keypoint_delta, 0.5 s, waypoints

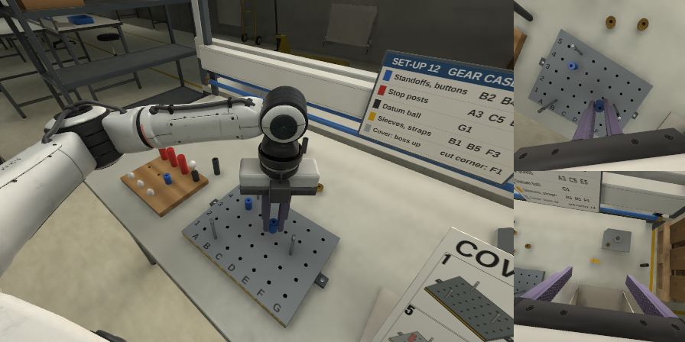R 445 190 136, 19 95 23, 77 0 -64, 128. L 35 406 280, -1 100 1, 100 1 -1, 19. Base. Camera 498, 0 67 74, 100 0 0

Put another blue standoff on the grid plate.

R500499501 L509530495483500498521500498 B499500500
